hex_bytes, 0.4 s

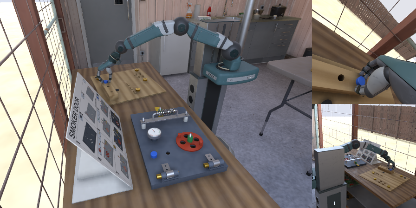R -310 519 1097, 0 100 0, -100 0 -2, 27, tips 15 26 125, 24 68 125, 6 68 125. Base. Camera 581, 1 53 85, 100 -1 0

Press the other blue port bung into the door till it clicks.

800800800800800800F2A8018127FC8007C98008007E17FD800800800
